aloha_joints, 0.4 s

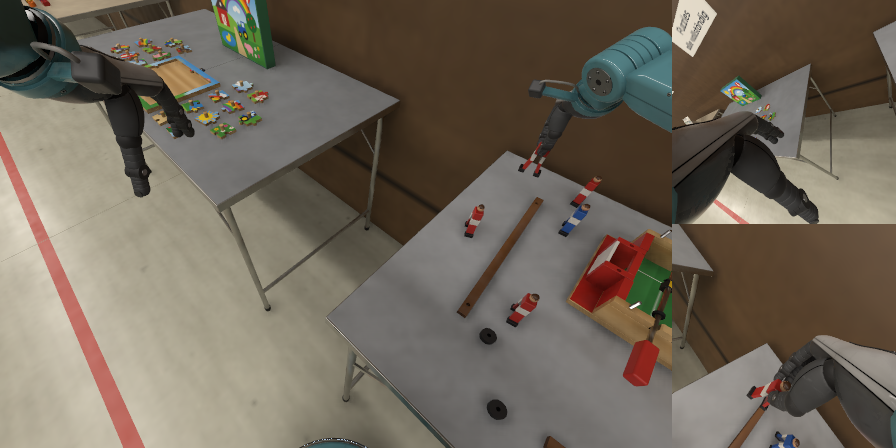R joints 95 39 -87 60 58 -64 54, 700 -369 186, 0 0 -100, 90 -44 0, 13, tips 15 31 124, 21 59 125, 4 59 125. L joints 86 59 -49 131 71 -103 61, 448 247 318, -3 0 -100, -100 0 3, 96, tips 15 12 123, 21 -106 124, 4 -106 125. Torso joints 266. Base. Camera 161 9 555, 63 5 -77, 8 -100 0
[1.507, 1.024, -0.851, 2.287, 1.234, -1.795, 1.071, 1.00, 0.015, 0.012, 0.123, 0.021, -0.106, 0.124, 0.004, -0.106, 0.125, 1.663, 0.685, -1.521, 1.047, 1.012, -1.125, 0.937, 0.14, 0.015, 0.031, 0.124, 0.021, 0.059, 0.125, 0.004, 0.059, 0.125, 0.266, 0.000, 0.000, 0.000]

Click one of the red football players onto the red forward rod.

[1.508, 1.022, -0.851, 2.289, 1.235, -1.798, 1.074, 1.00, 0.015, 0.012, 0.123, 0.021, -0.106, 0.124, 0.004, -0.106, 0.125, 1.663, 0.690, -1.521, 1.052, 1.012, -1.126, 0.939, 0.00, 0.017, 0.045, 0.119, 0.020, 0.049, 0.122, 0.004, 0.053, 0.123, 0.266, -0.023, -0.036, -0.162]
